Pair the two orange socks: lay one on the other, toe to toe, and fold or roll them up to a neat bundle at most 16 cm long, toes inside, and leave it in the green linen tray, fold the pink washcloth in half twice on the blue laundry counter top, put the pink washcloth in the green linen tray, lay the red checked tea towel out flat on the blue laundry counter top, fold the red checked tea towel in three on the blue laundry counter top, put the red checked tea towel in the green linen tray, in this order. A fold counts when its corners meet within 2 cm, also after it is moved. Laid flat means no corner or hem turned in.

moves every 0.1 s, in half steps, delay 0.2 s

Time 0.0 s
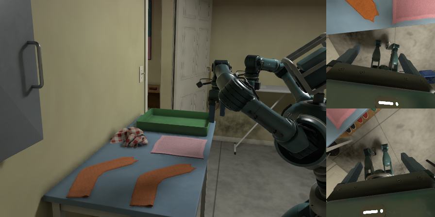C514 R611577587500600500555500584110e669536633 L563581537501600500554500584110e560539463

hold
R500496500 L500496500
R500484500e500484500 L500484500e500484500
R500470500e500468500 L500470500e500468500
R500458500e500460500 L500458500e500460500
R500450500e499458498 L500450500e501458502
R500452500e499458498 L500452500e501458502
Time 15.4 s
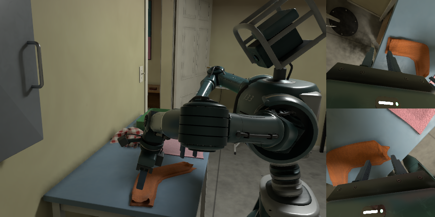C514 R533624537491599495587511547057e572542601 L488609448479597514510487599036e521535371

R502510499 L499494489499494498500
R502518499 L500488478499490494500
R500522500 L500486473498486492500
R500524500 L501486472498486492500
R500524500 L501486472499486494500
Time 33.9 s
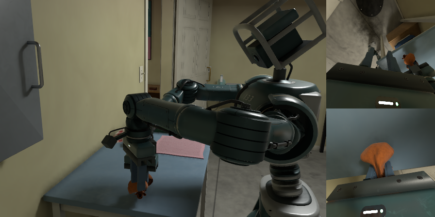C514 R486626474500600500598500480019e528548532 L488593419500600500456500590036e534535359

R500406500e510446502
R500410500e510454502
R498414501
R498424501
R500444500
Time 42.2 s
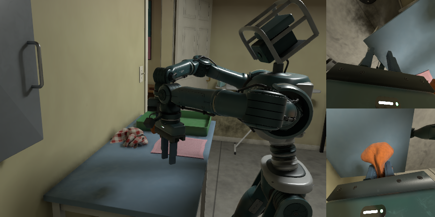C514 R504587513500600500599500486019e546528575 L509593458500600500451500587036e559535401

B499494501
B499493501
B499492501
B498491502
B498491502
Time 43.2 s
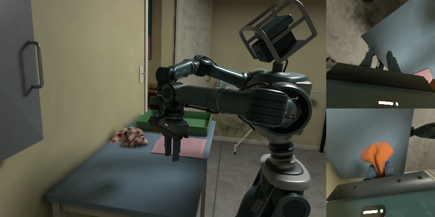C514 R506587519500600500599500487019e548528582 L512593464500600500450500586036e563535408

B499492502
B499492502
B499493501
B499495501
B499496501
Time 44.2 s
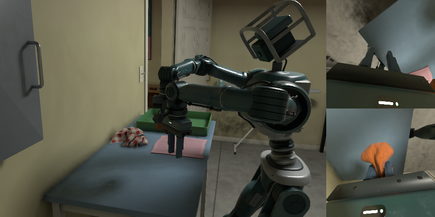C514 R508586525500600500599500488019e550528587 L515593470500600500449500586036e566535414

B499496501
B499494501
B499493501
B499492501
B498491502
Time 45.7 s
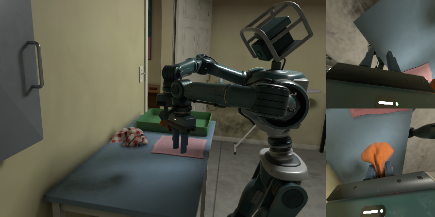C514 R512587535500600500599500489019e552528598 L520593480500600500448500585036e571535425

B499495501
B499496501
B499497501
hold
B500499500
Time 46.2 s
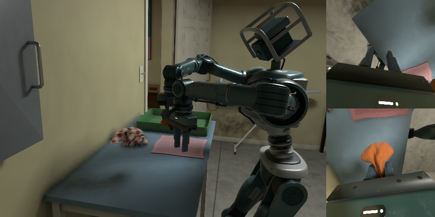C514 R513586538500600500599500490019e553528601 L521593483500600500447500585036e573535428

B500499500
B500498500
B500496500
B499495501
B499494501
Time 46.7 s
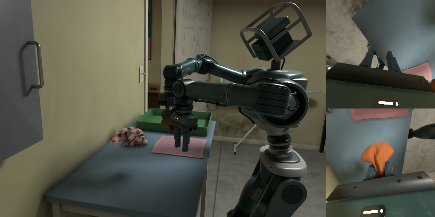C514 R513587538500600500600500490018e553528602 L522593483500600500447500585036e573535429

B499493501
B499492502
B498491502
B498490502
B499490502
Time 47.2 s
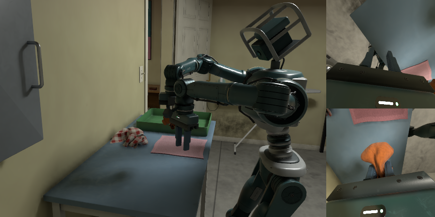C514 R514587541500600500600500490018e554528605 L523593486500600500447500585036e575535432

B499490502
B498490502
B498490501
B499491501
B499491502
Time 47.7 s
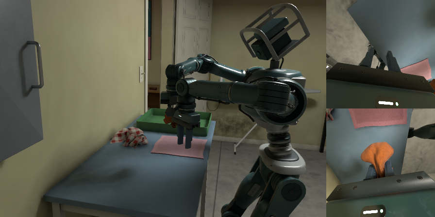C514 R516587546500600500600500491018e555528610 L525593491500600500446500584036e578535437

B499492502
B499492501
B499493501
B499495501
B499496501
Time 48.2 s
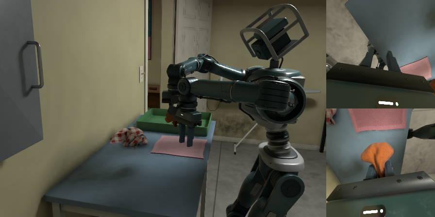C514 R517586550500600500600500492018e556528614 L527593495500600500446499584036e579535441

B499497501
hold
hold
B500499500
B500497500
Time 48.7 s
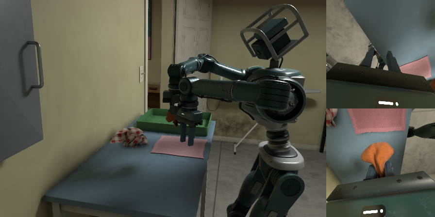C514 R518586552500600500600500492018e557528616 L528593497500600500445500584036e581535443

B500496501
B499495501
B499494501
B499493501
B499492502
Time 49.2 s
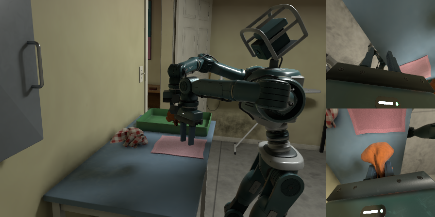C514 R519587553500600500600500492018e557528617 L528593498500600500445500584036e581535445

B498491502
B498490502
B498490501
B499490502
B499490502
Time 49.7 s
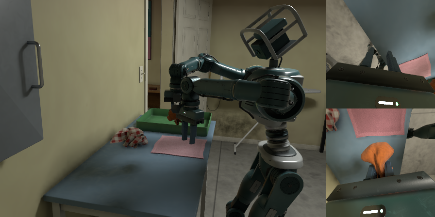C514 R520586556500600500600500493018e558528621 L530593502500600500445499583036e583535449

B499490502
B498490501
B498491502
B499492502
B499493501
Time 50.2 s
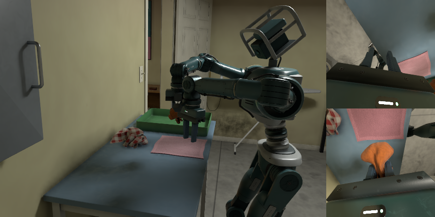C514 R521586561500600500600500493018e559528626 L532593507500600500444500583036e585535454

B499493501
B499494501
B499496501
B500498500
B500499500
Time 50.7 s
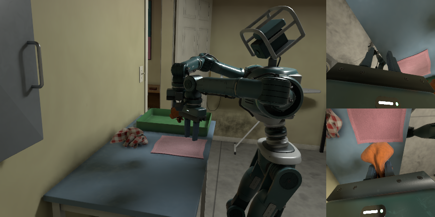C514 R523586565500600500600500494018e560528630 L533593510500600500444500583036e587535458

hold
B500498501
B500497501
B499495501
B499494501
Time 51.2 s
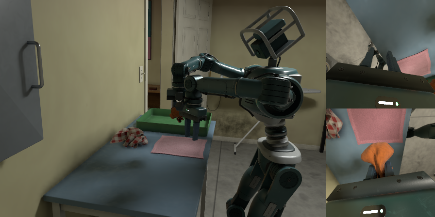C514 R523586565500600500600500494018e560528630 L533593511500600500444499583036e587535458

B499493501
B499492501
B498491502
B498491502
B498490502
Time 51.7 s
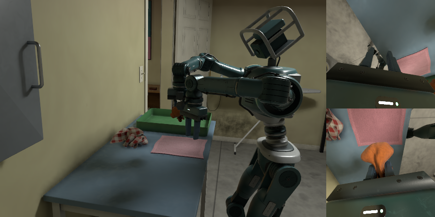C514 R524586568500600500600500495018e561528633 L534593514500600500443499582036e589535462

B499490502
B499490502
B499491501
B499492501
B499493501
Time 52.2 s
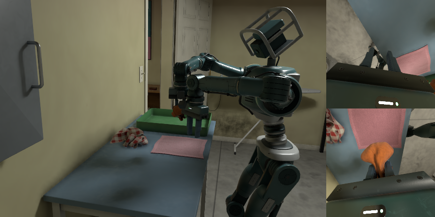C514 R525587573500600500600500495018e562528638 L536593518500600500443500582036e591535467

B499493501
B499494501
B499496501
hold
hold
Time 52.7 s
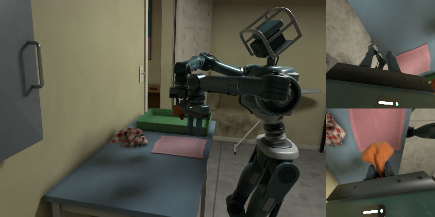C514 R526586576500600500600500496018e562528642 L537593522500600500442500582036e592535470

hold
hold
hold
hold
R499502523500500500500
R499506550
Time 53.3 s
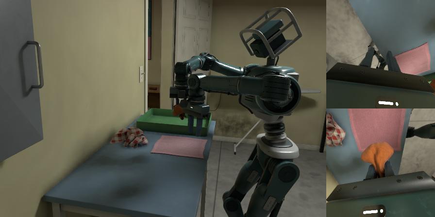C514 R526586576500600500600500496018e563528642 L538593522500600500442500582036e593535471

R500508577500502500500
R499510593501504502500
R496510601
R497510603500502500500
R497510603500504500500
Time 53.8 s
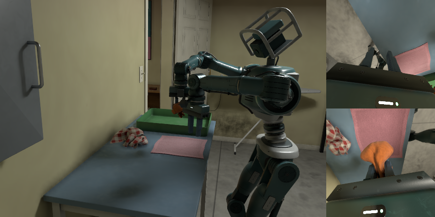C514 R526588592499600500600501493018e562527658 L538593522500600500442499582036e593535471

R497510603501504502500e525500582
R497510603503504501500e531496576
R497510603503504501500
R497510603501504502500
R497510603501504502500
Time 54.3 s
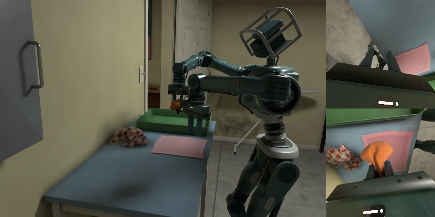C514 R525591621498600500599502489018e568527682 L538593522500600500442499582036e593535471

R497510603
R497512603501504502500
R497512603
R496510604501504502500e543510548
R496510604501506502500
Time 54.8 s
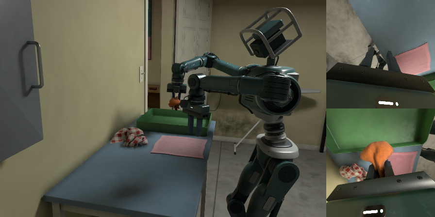C514 R524594650497600500599503485018e580531701 L538593522500600500442499582036e593535471

R496510604
R497510603501504502500
R496510601501506502500
R495512602501506502500
R495514602501504502500e529512521
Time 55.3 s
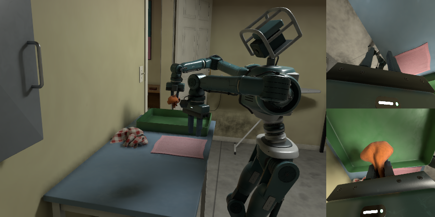C514 R523597679496600501598505481018e592536714 L538593522500600500442499582036e593535471

R489522600502504504500e522514516
R480534592502504504500e505516506
R469556570501504502500
R459574546
R455584526
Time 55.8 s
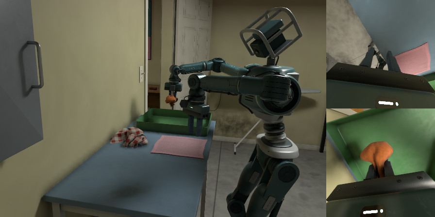C514 R521603706494600501597506477018e597540719 L538593522500600500442499582036e593535471

R459584512
R473576505
R487566500
R495556498
R496544497501502502540
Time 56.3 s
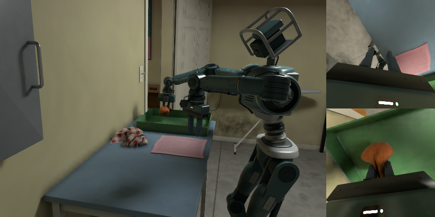C514 R511625714494600501597506477018e587550713 L538593522500600500442500582036e593535471

R499524498501502502540
R499508498500502500540
R500502500500500500540
R500500500500500500540
R500500500500500500540
